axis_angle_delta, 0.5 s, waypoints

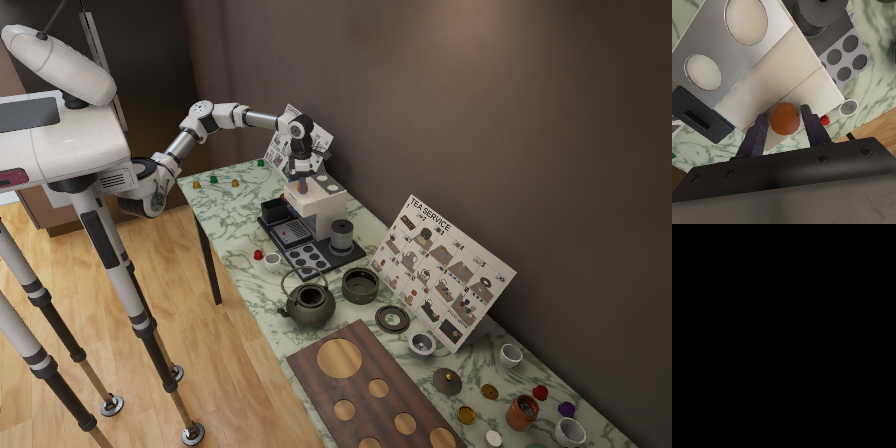R 737 -100 233, 1 0 -100, -47 -88 0, 47. Base. Camera 193 -1096 964, 45 64 -62, 84 -54 4

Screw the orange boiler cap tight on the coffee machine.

position: 0.0 0.0 0.0; rotation: -0.01 0.00 1.00 57.6
base: 0.0 0.0 0.0
